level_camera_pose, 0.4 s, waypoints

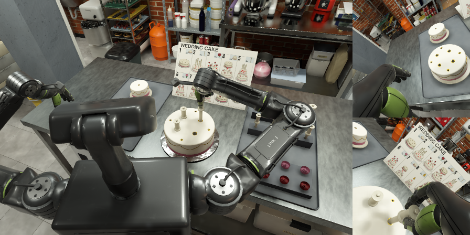R 61 619 706, -1 100 2, 12 -2 99, 15, tips 15 30 124, 23 59 125, 7 62 125, -10 43 56, -22 41 51. L -490 574 664, 0 100 -1, -1 -1 -100, 96, tips 15 12 123, 21 -106 124, 4 -106 125, -13 -107 122, -28 -104 102. Base. Camera 826, -5 70 71, 100 7 0
R515655427499600502512498599015t500500500i500500500m500500500r500500500l500500500 L377644416500600499499499400096t500500500i500500500m500500500r500500500l500500500 B500500500

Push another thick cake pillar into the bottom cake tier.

R515656427499600502513498599000t500508498i499496499m499495498l501499500
